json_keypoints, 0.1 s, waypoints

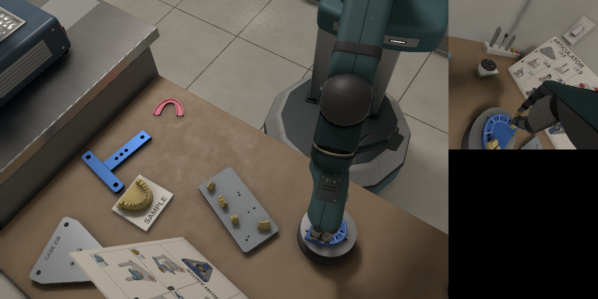R 712 72 107, 2 1 -100, 100 8 2, 1, tips 16 36 124, 16 60 125, 7 45 63. Camera 987 71 797, -45 -27 -85, -39 92 -9
{"arm": {"points": [710.3, 71.3, 227.4, 701.7, 71.5, 107.2, 722.7, 73.2, 107.5], "thumb": [15.8, 36.4, 124.5], "index": [16.3, 59.6, 125.5], "middle": [6.8, 45.3, 62.5]}}

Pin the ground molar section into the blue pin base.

{"arm": {"points": [710.3, 73.0, 226.4, 701.9, 71.6, 106.3, 721.8, 73.4, 106.6], "thumb": [17.2, 46.5, 121.4], "index": [17.6, 49.5, 122.3], "middle": [6.7, 44.4, 62.5]}}
